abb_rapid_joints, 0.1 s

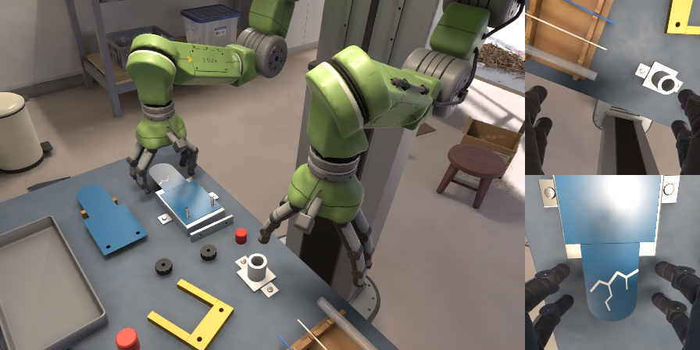R joints -3 -35 43 100 124 140 137, 345 -190 852, 0 -3 -100, 99 -15 0, 85, tips 19 -51 147, 18 51 146, -18 51 146, -18 -51 147. L joints 0 -53 84 82 120 147 -137, 360 198 943, 0 0 -100, 23 -97 0, 126, tips 18 74 147, 18 -74 147, -18 -74 147, -18 74 147. Torso joints 753. Base. Camera 705 375 1377, -60 -50 -62, -67 74 5
T_ROB_R: MoveAbsJ [-3.1,-34.7,43.2,100.2,124.4,139.9,137.3], vmax, fine, tool0;
T_ROB_R: g_MoveTo 85.4;
T_ROB_R: Set_thumb [18.6,-50.5,146.6];
T_ROB_R: Set_index [18.4,50.9,146.5];
T_ROB_R: Set_middle [-18.4,50.7,146.5];
T_ROB_R: Set_ring [-18.4,-51.4,146.9];
T_ROB_L: MoveAbsJ [0.2,-52.7,83.5,81.7,120.3,147.5,-136.6], vmax, fine, tool0;
T_ROB_L: g_MoveTo 126.1;
T_ROB_L: Set_thumb [18.4,74.0,146.6];
T_ROB_L: Set_index [18.4,-74.1,146.5];
T_ROB_L: Set_middle [-18.4,-74.1,146.5];
T_ROB_L: Set_ring [-18.4,74.1,146.5];
Set_torso [753.2];
Set_base [0.0,0.0,0.0];

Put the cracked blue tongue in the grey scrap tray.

T_ROB_R: MoveAbsJ [-3.1,-34.8,43.1,100.2,124.4,139.8,137.4], vmax, fine, tool0;
T_ROB_R: g_MoveTo 77.3;
T_ROB_R: Set_thumb [18.6,-47.1,146.6];
T_ROB_R: Set_index [18.4,45.8,146.5];
T_ROB_R: Set_middle [-18.4,45.7,146.5];
T_ROB_R: Set_ring [-18.4,-48.2,146.9];
